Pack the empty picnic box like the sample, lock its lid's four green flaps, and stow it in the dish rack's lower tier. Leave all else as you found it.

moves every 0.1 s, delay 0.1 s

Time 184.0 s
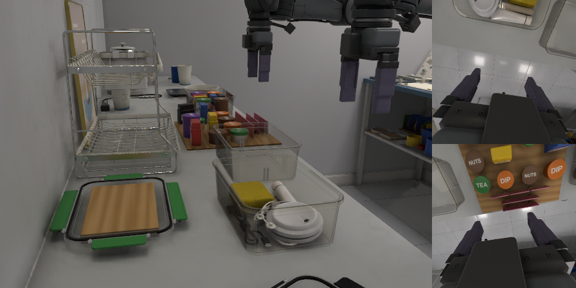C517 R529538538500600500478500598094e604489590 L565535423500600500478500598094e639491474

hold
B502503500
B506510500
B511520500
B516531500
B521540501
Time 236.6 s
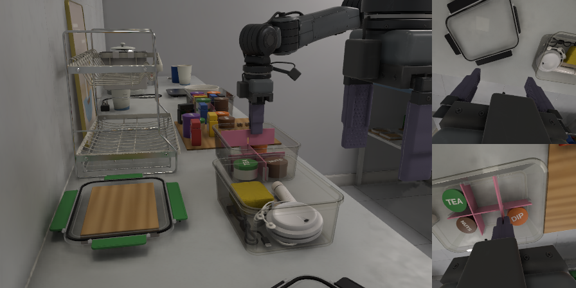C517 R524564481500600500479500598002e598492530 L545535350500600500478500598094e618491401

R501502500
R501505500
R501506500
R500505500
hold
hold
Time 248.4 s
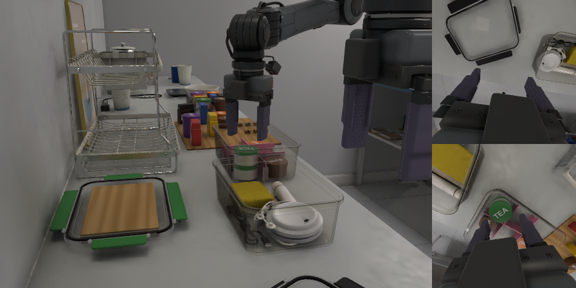C517 R516558458500600500416500555070e579488518 L545535350500600500478500598094e618491401

R495497549500502500500
R495501551500502500500
R494501552
R495501552501502500500
R495500551
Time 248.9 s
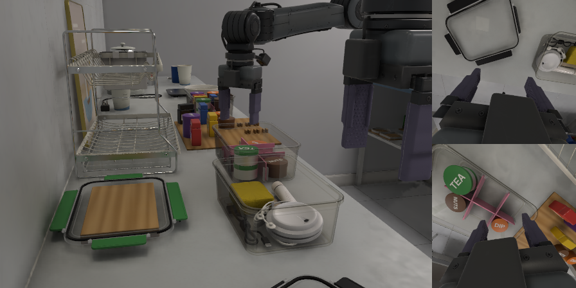C517 R513557485500600500418500557072e589491527 L545535350500600500478500598094e618491401

R495500551500502500500
R494501552
R494501552500501500500
R494500551501502500500
R495500551501502500500
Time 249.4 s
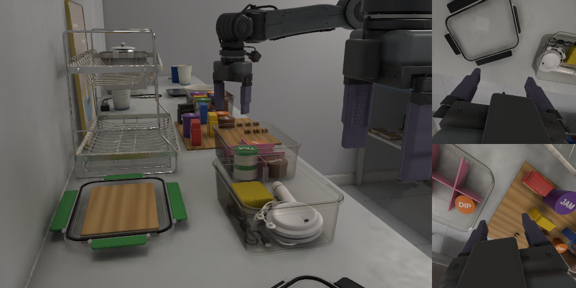C517 R510557511500600499420500559072e594492531 L545535350500600500478500598094e618491401

R495500552
R495500552500502500500
R494500551
R494500551501502500500
R494501551
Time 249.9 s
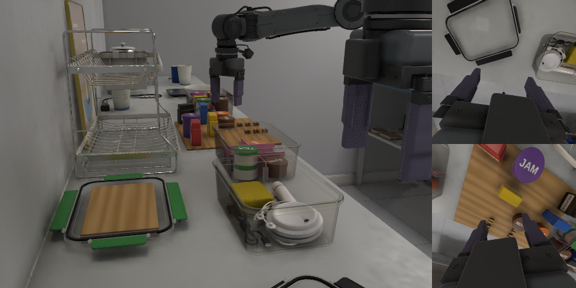C517 R506557543500600500422500562072e592491535 L545535350500600500478500598094e618491401

R495500552500501500500
R495500552500502500500
R494500551e484493526
R495500548500502500500
R497499530
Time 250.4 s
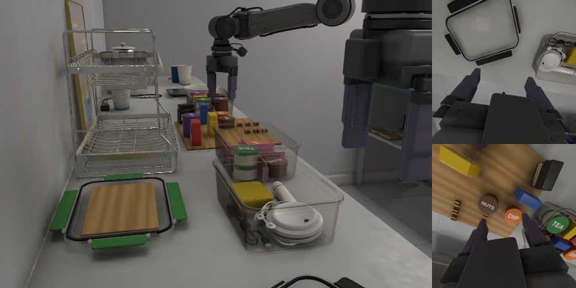C517 R503557571500600500424500564072e584489545 L545535350500600500478500598094e618491401

R499500509
hold
R500500499
R500502500
R500514499
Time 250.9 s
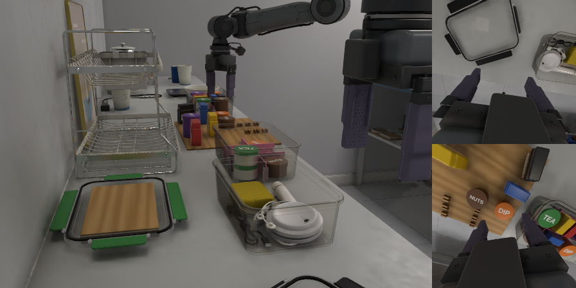C517 R502557576500600500424500565072e581487549 L545535350500600500478500598094e618491401

R500527499
R501532500
R501532500
R500526500501500501500
R500517500
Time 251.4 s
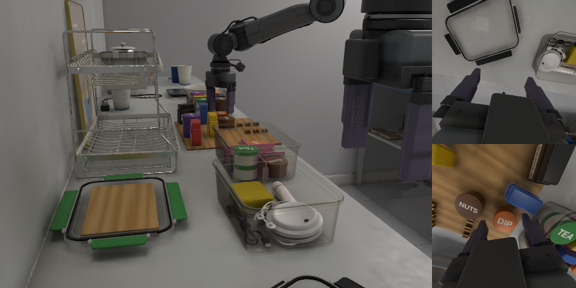C517 R503571576501600500424501565072e581485556 L545535350500600500478500598094e618491401

R500509500
hold
hold
R500500500500500500476
R501500500
hold
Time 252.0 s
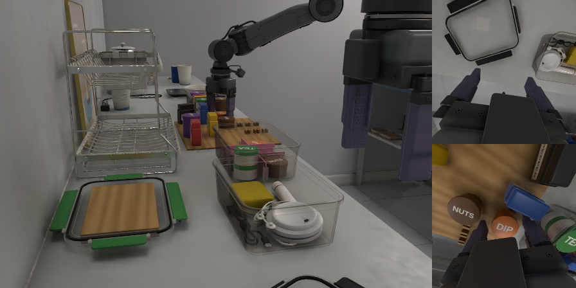C517 R502576576500600500424500565072e580485557 L545535350500600500478500598094e618491401

hold
hold
hold
hold
R500500500500500500496
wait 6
R499486499
R499470499
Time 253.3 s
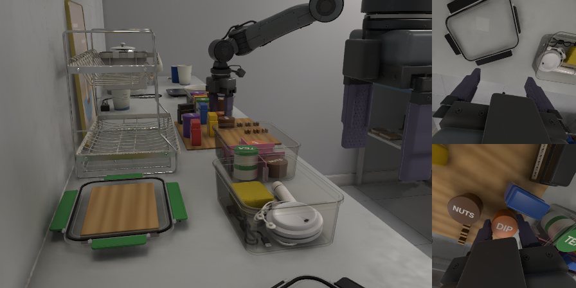C517 R503575576500600501424499565051e580485557 L545535350500600500478500598094e618491401

R499460499
R501458497
R504467485499499499500
R507479471
R510490458500498499500
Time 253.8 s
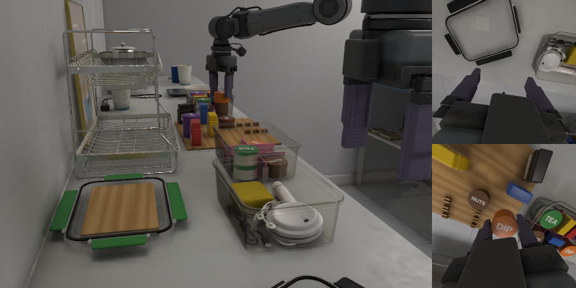C517 R503556573500600500424500565051e583488547 L545535350500600500478500598094e618491401

R512498452500498500500
R512501449500498500500
R513501448500498500500
R512500449500497500500
R512500449
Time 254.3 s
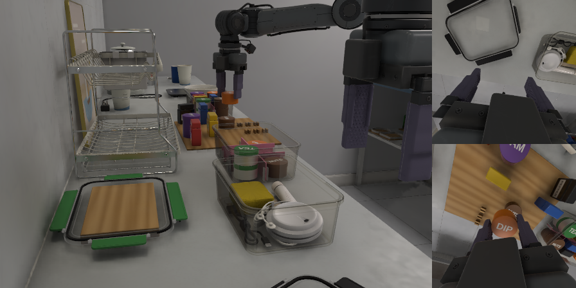C517 R509554550500600501422500562051e593491534 L545535350500600500478500598094e618491401

R512500449499498500500
R512500449499498500500
R512500449499497500500
R512500449
R513501449500498500500
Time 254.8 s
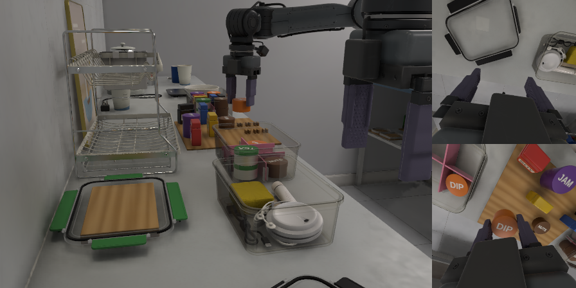C517 R516554522500600500419500559051e601492530 L545535350500600500478500598094e618491401

R513500449500497500500
R512500450
R511500453499498500500
R507500471
hold
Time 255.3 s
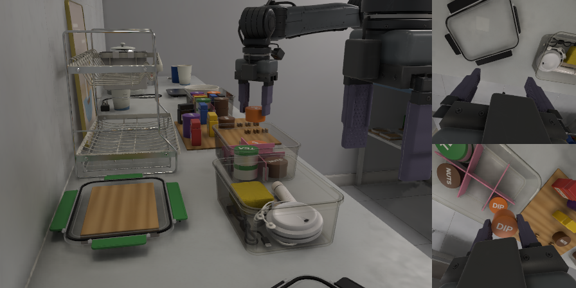C517 R525554491500600500416500555051e601492531 L545535350500600500478500598094e618491401

hold
hold
R500512499
R500523500
R500526502
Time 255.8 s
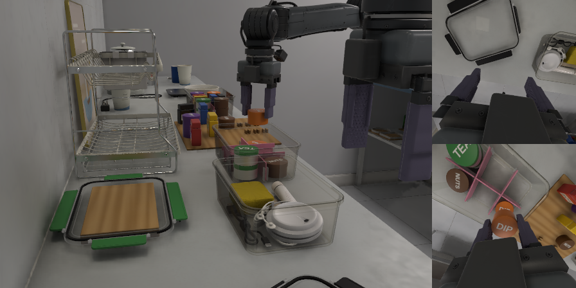C517 R525556488500600500416500555051e600492532 L545535350500600500478500598094e618491401

R500523501
R500518500
R500513500500500500510
R500507500500500500508
hold
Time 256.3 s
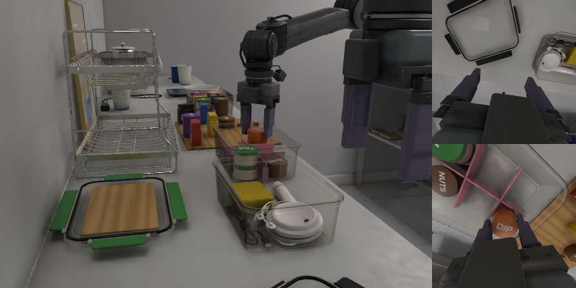C517 R525568489500600500416500555051e595491538 L545535350500600500478500598094e618491401

hold
hold
hold
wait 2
R500485500
R500472501500500500513
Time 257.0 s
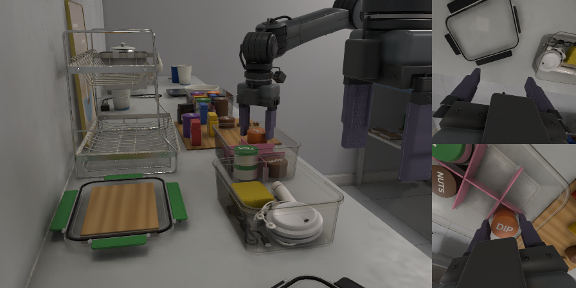C517 R525568489500600500416500555059e595491538 L545535350500600500478500598094e618491401

R497473510500503500500
R494480523500507499500
R491489536501512499500
R490497544501515500500
R488500548500515500500
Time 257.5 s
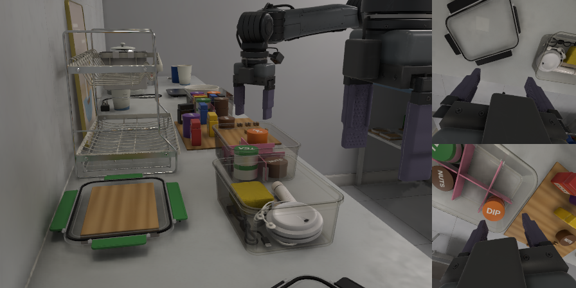C517 R523556498500600500423500563072e602492532 L545535350500600500478500598094e618491401

R487501548500515500500
R487501546501515500500
R488500547501515500500
R488500547500516501500
R487501547500516501500
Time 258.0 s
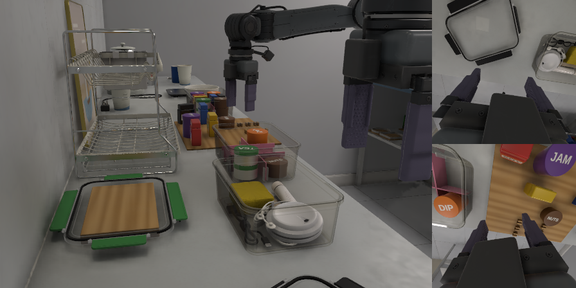C517 R515557524501600500444500583072e601492532 L545535350500600500478500598094e618491401

R487501547501515500500
R487500548501515500500
R488500548500516500500
R489500543500514500500
R493500527501509500500
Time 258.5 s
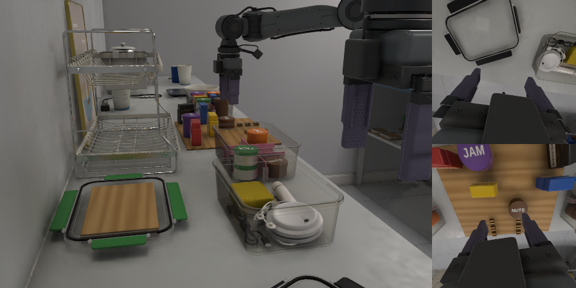C517 R509557548500600500469500595072e593491534 L545535350500600500478500598094e618491401

hold
hold
hold
R500513500
R500528500
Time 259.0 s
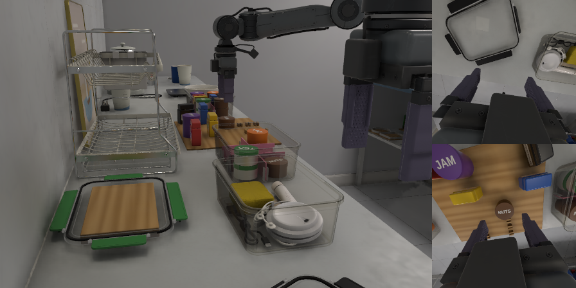C517 R506557557500600500479500598072e591491537 L545535350500600500478500598094e618491401

R501533500
R500531500e496497517
R500526500
R500518500
R500509499
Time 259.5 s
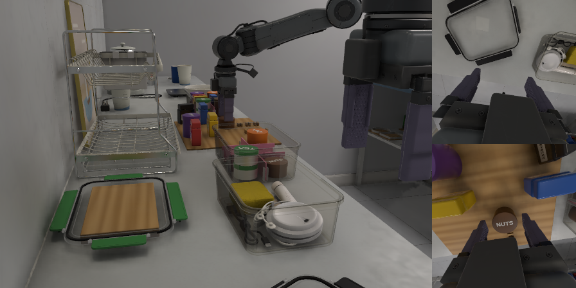C517 R506573558501600500479500598072e589490545 L545535350500600500478500598094e618491401

hold
hold
R500500501500500500476
R500500500
hold
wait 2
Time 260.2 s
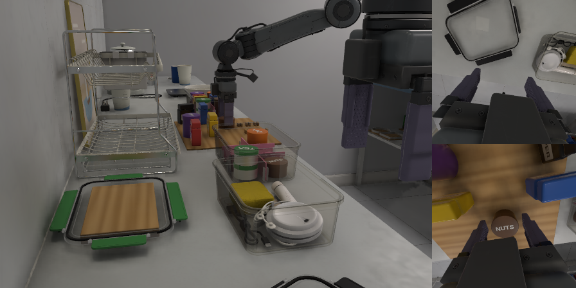C517 R506575557500600500479500598069e588489546 L545535350500600500478500598094e618491401

hold
hold
hold
R500485500500500500495
R500470499
R500460499
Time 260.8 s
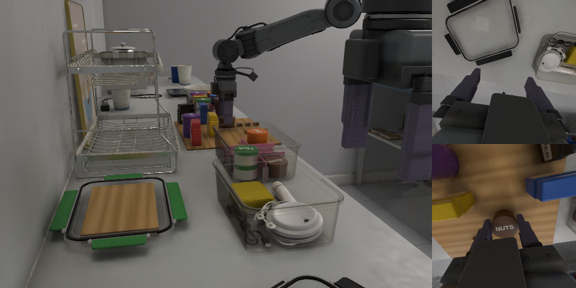C517 R506575557500600500479500598053e589490545 L545535350500600500478500598094e618491401

R501458496
R504467484500503500500
R508480469500507500500
R511492457500510499500
R512498451500511500500
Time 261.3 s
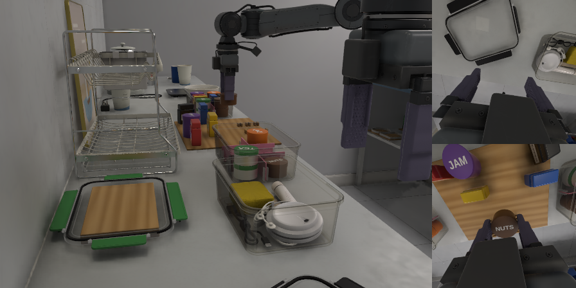C517 R507555553500600500483500598053e594491533 L544535350500600500478500598094e618491401

R512500448500512500500
R513501448499512500500
R512500448499511500500
R512500448500511500500
R512500448500512500500
